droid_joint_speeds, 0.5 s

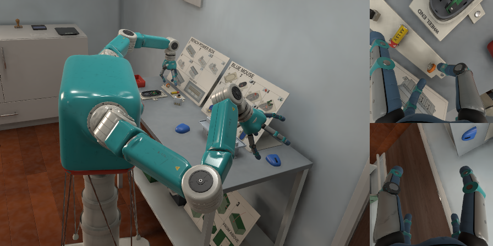R joints 57 67 -24 125 53 -94 33, 522 -313 270, 77 -5 -64, 60 38 70, 126, tips 0 -73 123, 72 0 123, 0 72 123, -72 0 123. L joints 52 88 -61 58 102 -81 -4, 413 689 54, -1 -1 -100, -97 -25 1, 34, tips 0 24 123, 95 0 110, 0 -24 123, -96 0 108. Torso joints 393. Base. Camera -8 -1124 795, 25 84 -48, 97 -24 10

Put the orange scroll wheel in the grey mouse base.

[0.00, 0.00, 0.00, 0.00, 0.00, 0.00, 0.00, 0.00, 0.000, 0.000, 0.000, 0.000, 0.000, 0.000, 0.000, 0.000, 0.000, 0.000, 0.000, 0.000, -0.05, -0.01, 0.00, 0.03, -0.01, 0.09, 0.00, 0.74, 0.000, -0.005, 0.000, 0.000, 0.000, 0.000, 0.000, 0.004, -0.001, 0.000, 0.000, 0.000, 0.000, 0.000, 0.000, 0.000]
